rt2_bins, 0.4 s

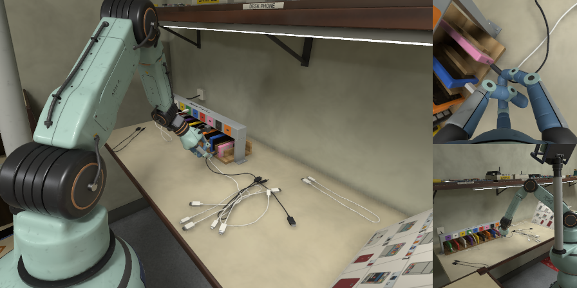R 478 250 40, 56 -28 -78, -83 -18 -53, 11, tips 0 29 102, 5 -2 143, -6 -2 142. Base. Camera -15 -441 536, 54 70 -46, 80 -60 1

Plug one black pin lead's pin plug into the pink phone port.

0 132 128 130 128 128 128 230 128 128 128 128 128 128 128 128 128 128 128 128
